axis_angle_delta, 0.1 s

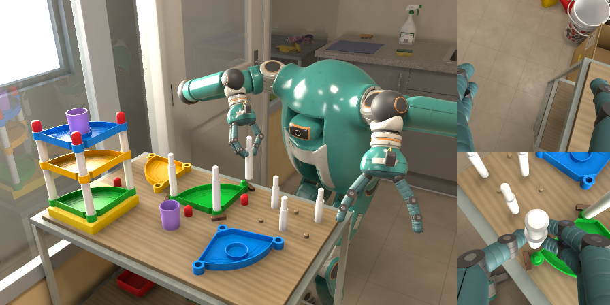R 431 31 170, 22 57 -79, 95 -32 3, 13, tips 0 -15 144, 12 15 147, -12 16 146. L 538 538 240, 46 33 -82, 57 -82 0, 126, tips 0 75 145, 12 -74 147, -12 -74 147. Base. Camera 1225 903 759, -57 -69 -45, -77 64 -2

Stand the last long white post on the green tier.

right position: 0.3 -0.3 -0.8; rotation: -0.49 -0.45 -0.75 0.9; gripper: 0.0; thumb: 0.0 3.3 -2.0; index: 0.0 -3.0 -1.6; middle: 0.0 -2.7 -1.3
left position: 0.0 0.0 0.0
base: 0.0 0.0 0.0
